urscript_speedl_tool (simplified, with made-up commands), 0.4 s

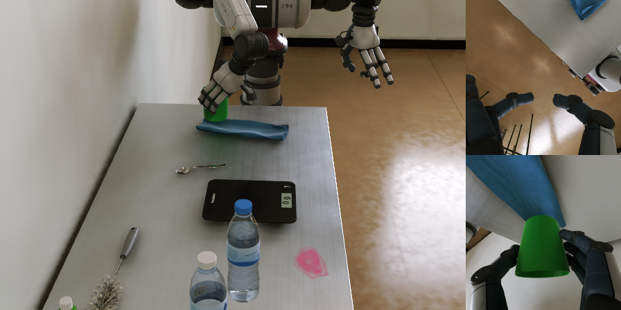R -54 761 1591, -41 84 34, -62 1 -78, 68, tips 0 -46 145, 23 34 146, 0 40 147, -23 37 147. L 342 670 1568, -1 100 1, -53 -1 85, 27, tips 0 23 129, 23 -102 129, 0 -22 130, -23 -103 129. Camera 1748, -1 51 86, 100 1 0

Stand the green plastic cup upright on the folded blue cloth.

right: speedl(in_tool([0.029, -0.003, 0.020, 0.00, 0.00, 0.00]), a=5)
right: rq_move(147)
right: set_thumb([0.000, 0.000, 0.000])
right: set_index([0.000, 0.000, 0.000])
right: set_middle([0.000, 0.000, 0.000])
right: set_ring([0.000, 0.000, 0.000])
left: speedl(in_tool([0.000, 0.000, 0.000, 0.00, 0.00, 0.00]), a=5)
left: rq_move(199)
left: set_thumb([0.000, 0.000, 0.000])
left: set_index([0.000, 0.000, 0.000])
left: set_middle([0.000, 0.000, 0.000])
left: set_ring([0.000, 0.000, 0.000])
